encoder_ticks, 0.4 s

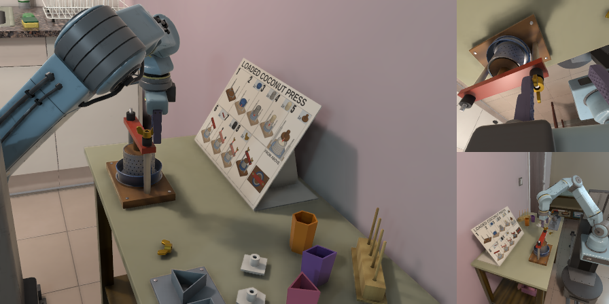R joints -62 -43 -97 103 -71 90 51, 244 -421 197, 0 0 -100, -98 21 0, 66. Torso joints 437. Camera -684 -166 612, 81 -39 -44, -39 -92 8
1345,1557,948,3222,1237,3076,2631,66,437

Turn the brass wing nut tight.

1417,1564,1005,3289,1245,3062,2586,66,438
